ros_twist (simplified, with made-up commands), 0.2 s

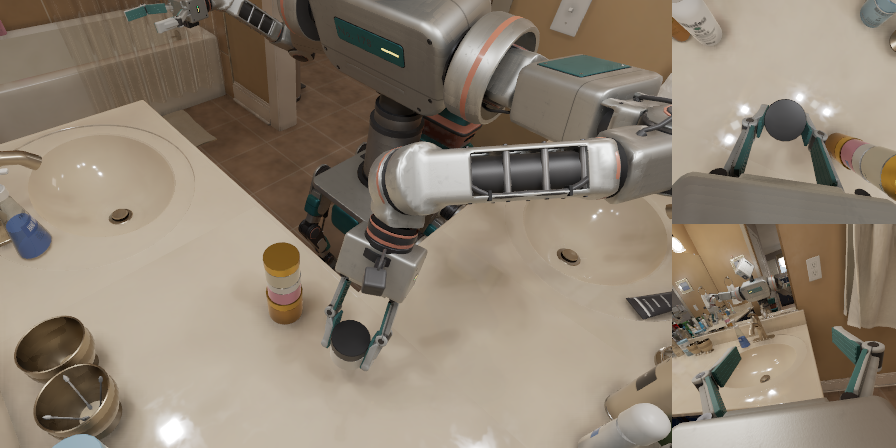R 497 -543 226, 99 11 -7, 10 -99 -8, 144. L 669 436 96, 39 11 -91, 27 -96 0, 53. Camera 887 592 627, -50 -47 -72, -73 69 6

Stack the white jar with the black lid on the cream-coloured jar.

right_twist: {linear: {x: 0.000, y: 0.000, z: 0.000}, angular: {x: 0.00, y: 0.00, z: 0.00}}
right_gripper: {position: 0.144}
left_twist: {linear: {x: 0.000, y: -0.037, z: 0.130}, angular: {x: 0.00, y: 0.02, z: -0.20}}
left_gripper: {position: 0.044}
